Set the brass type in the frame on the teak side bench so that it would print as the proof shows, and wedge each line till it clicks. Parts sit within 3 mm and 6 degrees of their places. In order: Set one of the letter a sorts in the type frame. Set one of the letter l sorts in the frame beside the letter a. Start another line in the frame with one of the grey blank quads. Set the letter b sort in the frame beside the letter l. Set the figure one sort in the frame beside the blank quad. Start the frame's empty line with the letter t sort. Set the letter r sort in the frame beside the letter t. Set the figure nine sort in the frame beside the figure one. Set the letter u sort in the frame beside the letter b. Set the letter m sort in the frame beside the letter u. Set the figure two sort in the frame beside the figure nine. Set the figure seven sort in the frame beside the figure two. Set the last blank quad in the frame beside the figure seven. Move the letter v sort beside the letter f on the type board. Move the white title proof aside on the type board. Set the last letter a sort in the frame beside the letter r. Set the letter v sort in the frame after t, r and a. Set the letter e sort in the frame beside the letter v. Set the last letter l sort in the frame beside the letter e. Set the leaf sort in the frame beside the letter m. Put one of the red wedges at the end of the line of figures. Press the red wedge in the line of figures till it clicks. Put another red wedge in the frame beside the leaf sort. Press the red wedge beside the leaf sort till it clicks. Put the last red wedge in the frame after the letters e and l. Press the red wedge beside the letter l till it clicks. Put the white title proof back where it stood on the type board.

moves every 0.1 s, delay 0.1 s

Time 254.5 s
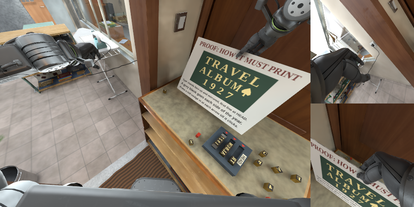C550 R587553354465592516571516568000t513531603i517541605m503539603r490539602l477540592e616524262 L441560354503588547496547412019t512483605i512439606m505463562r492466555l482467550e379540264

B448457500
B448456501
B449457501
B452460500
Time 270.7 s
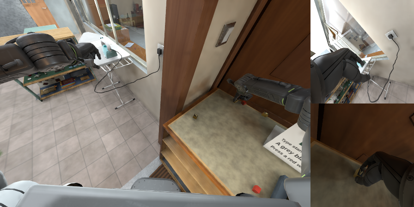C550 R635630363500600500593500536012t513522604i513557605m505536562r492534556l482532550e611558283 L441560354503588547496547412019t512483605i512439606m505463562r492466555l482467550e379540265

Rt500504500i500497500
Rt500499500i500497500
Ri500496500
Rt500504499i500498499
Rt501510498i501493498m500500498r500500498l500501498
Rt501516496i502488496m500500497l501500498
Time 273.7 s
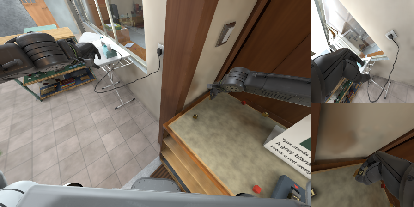C550 R579607348504600497522502597009t513525604i514554605m505537552r491535547l482536543e620544269 L441560354503588547496547412019t512483605i512439606m505463562r492466555l482467550e379540265

hold
B499500499
B493496490
B482490474
B469483456
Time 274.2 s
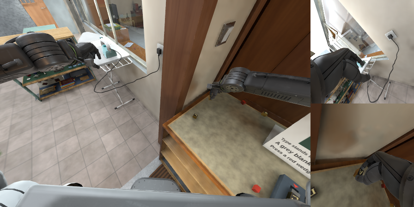C550 R579607348504600497522502597009t513525604i514554605m505537552r491535547l482536543e622544265 L441561354503588547496547412019t512483605i512439606m505463562r492466555l482467550e382540263

B459478443
B454476436
B454476437
B460479445
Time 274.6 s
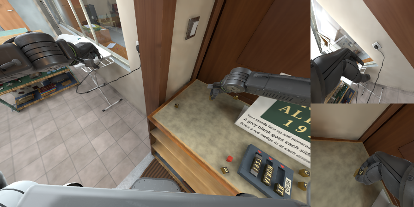C550 R579607348503600498522502597009t513525604i514554605m505537552r491535547l482536543e621544264 L441559354502588548495548412019t512483605i512439606m505463562r492466555l482467550e380540265

B470484458
B483491476
B492495487
B490490482
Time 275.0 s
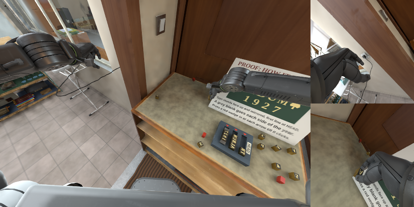C549 R578607349503600498522502598009t513525604i514554605m505537552r491535547l482536543e618544271 L440560355502588547496548412019t512483605i512439606m505463562r492466555l482467550e379540267

B481480466
B471471450
B464465439
B462463436
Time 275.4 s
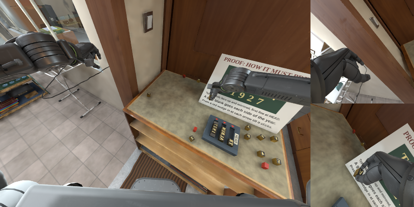C550 R580607347504600497522502597009t513525604i514554605m505537552r491535547l482536543e625544261 L442560353503588547496547412019t512483605i512439606m505463562r492466555l482467550e384539264

R499499498500499500500 B465465440
R494499502 B471472451
B481481466
B491491483
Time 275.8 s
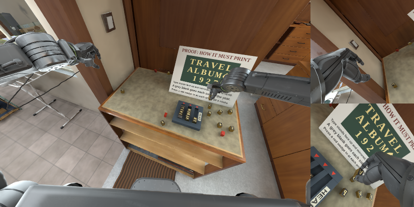C550 R578607349503600497522502598009t513525604i514554605m505537552r491535547l482536543e619544269 L440560355502588547495547412019t512483605i512439606m505463562r492466555l482467550e379540266

B495492487
B491482475
B485469458
B479460444
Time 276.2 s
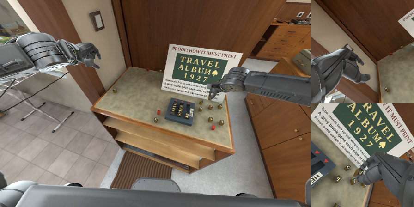C550 R580606348505600497522502598009t513525604i514554605m505537552r491535547l482536543e626544264 L441561354504588547496547412019t512483605i512439606m505463562r492466555l482467550e386539264

B476455437
B475455437
B478461444
B484470457
